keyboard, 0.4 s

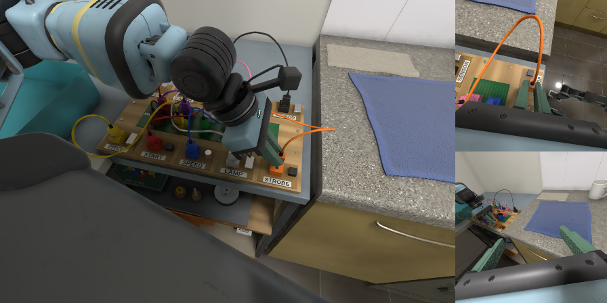R 446 159 14, -34 40 85, 93 -1 38, 110. L 90 329 221, 58 80 -13, -24 1 -97, 12. Base. Head 28 55. Camera 1259, 0 82 57, 100 0 0

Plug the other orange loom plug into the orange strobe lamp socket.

L> d1 f16 x12
